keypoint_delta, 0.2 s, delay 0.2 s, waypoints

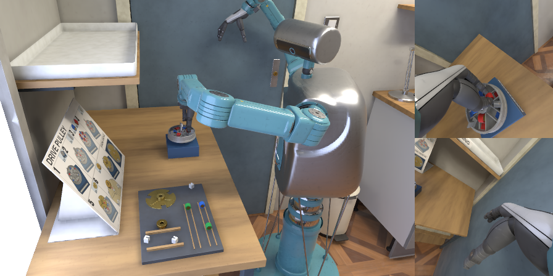R 124 311 1527, 0 100 0, -98 0 21, 96, tips 15 -12 123, 21 106 124, 4 106 125. L -64 590 1154, 2 99 -17, 20 -17 -97, 3, tips 15 -33 124, 16 -57 125, 7 -45 63. Base. Camera 694, 1 48 88, 100 -2 0

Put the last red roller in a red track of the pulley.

R500500500 L501499500499500496498501505t499503500i499497500m500501501 B500501500
